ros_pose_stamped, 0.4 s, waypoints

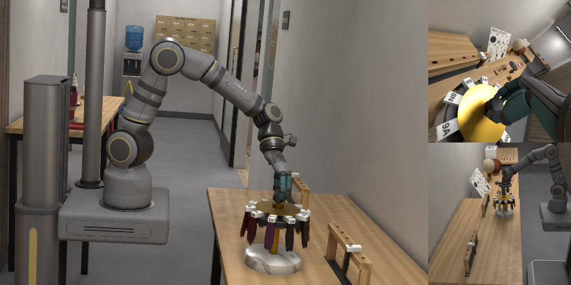R 456 -104 187, 1 1 -100, 18 -98 -1, 24, tips 13 20 104, 18 57 105, 3 57 105. Base. Camera 146 -1509 594, 9 98 -19, 99 -8 8
pose: {position: {x: 0.4556, y: -0.1041, z: 0.1872}, orientation: {x: -0.996, y: -0.090, z: -0.005, w: 0.006}}
gripper: {position: 0.0238}
thumb: {thumb_x: 0.0128, thumb_y: 0.0204, thumb_z: 0.1042}
index: {index_x: 0.0179, index_y: 0.0568, index_z: 0.1052}
middle: {middle_x: 0.0033, middle_y: 0.0567, middle_z: 0.1052}
base: {forward: 0.0000, left: 0.0000, turn_left: 0.000}

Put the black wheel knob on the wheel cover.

pose: {position: {x: 0.4544, y: -0.1050, z: 0.1858}, orientation: {x: -0.917, y: 0.398, z: -0.002, w: 0.002}}
gripper: {position: 0.0086}
thumb: {thumb_x: 0.0144, thumb_y: 0.0350, thumb_z: 0.1003}
index: {index_x: 0.0166, index_y: 0.0474, index_z: 0.1029}
middle: {middle_x: 0.0036, middle_y: 0.0501, middle_z: 0.1032}
base: {forward: 0.0001, left: 0.0002, turn_left: 0.000}
